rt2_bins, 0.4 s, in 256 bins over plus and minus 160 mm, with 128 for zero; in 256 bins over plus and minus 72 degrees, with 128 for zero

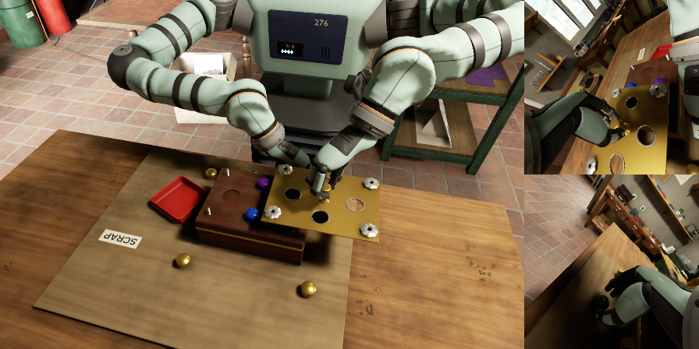R 449 45 36, 0 -1 -100, 17 99 -1, 32, tips 12 17 104, 20 62 105, 5 62 105. L 555 114 152, -1 -2 -100, -79 61 0, 12, tips 13 -28 104, 19 -54 105, 3 -51 103. Base. Camera 947 119 558, -68 -20 -70, -26 97 -2

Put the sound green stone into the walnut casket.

0 128 129 122 128 128 128 197 128 132 128 128 122 128 128 123 128 128 128 128 128 128 128 255 128 128 128 128 128 128 128 128 128 128 128 128
